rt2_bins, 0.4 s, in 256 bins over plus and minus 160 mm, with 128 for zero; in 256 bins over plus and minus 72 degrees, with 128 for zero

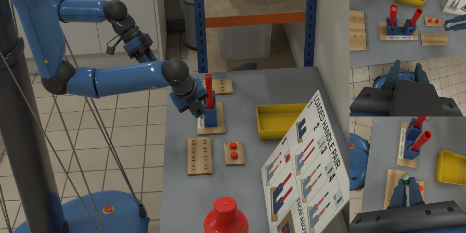R 477 -136 138, 24 46 -86, 89 26 38, 13. L 339 55 179, 49 -30 -82, -27 -94 19, 36. Base. Camera 509 -1600 1075, -6 84 -54, 100 2 -8

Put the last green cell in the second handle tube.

0 133 160 154 160 156 97 255 128 128 128 128 128 128 157 128 128 128
